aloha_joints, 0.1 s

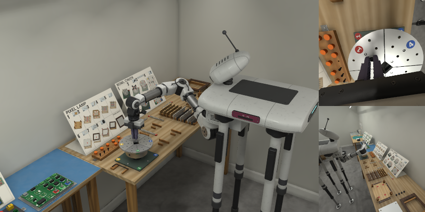R joints 31 113 -84 109 -66 88 162, 644 205 985, 0 0 -100, -99 -11 0, 9. Torso joints 581. Base. Camera -488 1559 2063, 51 -73 -45, -82 -57 -2
[0.545, 1.972, -1.464, 1.896, -1.153, 1.540, 2.823, 0.08, 0.581, 0.000, 0.000, 0.000]

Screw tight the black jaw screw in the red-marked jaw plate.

[0.544, 1.976, -1.464, 1.893, -1.149, 1.538, 2.840, 0.21, 0.581, 0.000, 0.000, 0.000]
